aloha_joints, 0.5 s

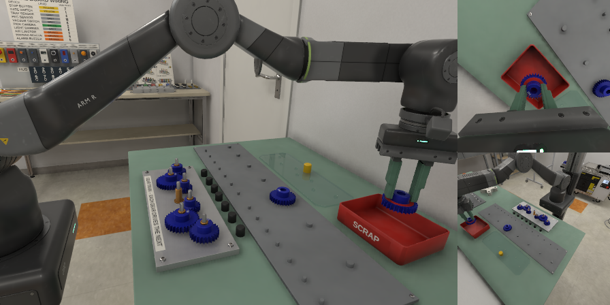R joints 14 69 21 0 90 -67, 770 -239 82, -1 0 -100, -80 59 1, 29. Torso joints 390. Base. Camera 310 -550 323, 33 87 -35, 94 -34 3
[0.238, 1.210, 0.359, 0.000, 1.576, -1.171, 0.26, 0.390, 0.000, 0.000, 0.000]

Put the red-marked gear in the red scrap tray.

[0.237, 1.216, 0.369, -0.001, 1.554, -1.170, 0.00, 0.391, 0.000, 0.000, 0.000]
